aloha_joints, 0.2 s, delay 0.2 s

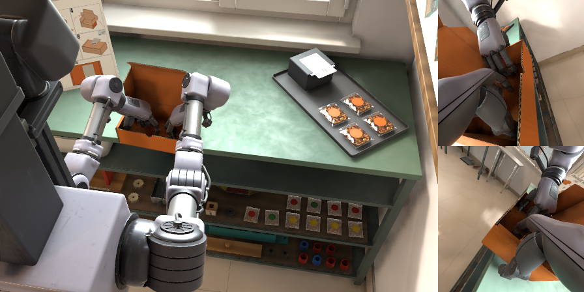R joints 49 -9 59 30 -102 -75, 626 -85 818, 1 -2 -100, 1 100 -2, 56, tips 15 12 124, 24 81 125, 5 83 125, -14 82 122, -36 83 110. L joints 42 -14 69 22 -93 -54, 626 50 816, -3 -1 -100, -38 93 0, 46, tips 16 -4 124, 24 -87 125, 5 -43 74, -11 -40 66, -27 -37 59. Torso joints 358. Base. Camera -281 -364 1866, 64 12 -76, 16 -99 -2
[0.734, -0.249, 1.208, 0.381, -1.629, -0.946, 0.48, 0.016, -0.004, 0.124, 0.024, -0.087, 0.125, 0.005, -0.043, 0.074, -0.011, -0.040, 0.066, -0.027, -0.037, 0.059, 0.851, -0.164, 1.034, 0.523, -1.772, -1.307, 0.58, 0.015, 0.012, 0.124, 0.024, 0.081, 0.125, 0.005, 0.083, 0.125, -0.014, 0.082, 0.122, -0.036, 0.083, 0.110, 0.358, 0.000, 0.000, 0.000]

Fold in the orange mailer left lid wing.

[0.683, -0.245, 1.220, 0.387, -1.614, -0.965, 0.32, 0.013, -0.009, 0.125, 0.024, -0.087, 0.125, 0.005, -0.043, 0.074, -0.011, -0.040, 0.067, -0.027, -0.037, 0.059, 0.797, -0.187, 1.090, 0.444, -1.773, -1.263, 0.62, 0.015, 0.012, 0.124, 0.024, 0.086, 0.126, 0.005, 0.087, 0.128, -0.014, 0.083, 0.121, -0.036, 0.084, 0.110, 0.354, 0.000, 0.000, 0.000]
